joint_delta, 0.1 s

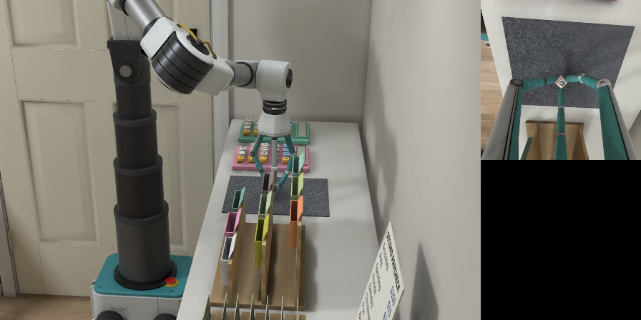R joints 56 54 -97 122 53 -74 102, 403 -197 40, 0 0 -100, 89 -45 0, 22, tips 0 -16 200, 16 9 200, -15 9 199. Torso joints 488. Base. Camera 465 -1842 853, -8 91 -41, 100 9 0

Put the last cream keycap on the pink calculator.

R521435479548492447501485t500503499i497499499m504498499 T499 B500500500
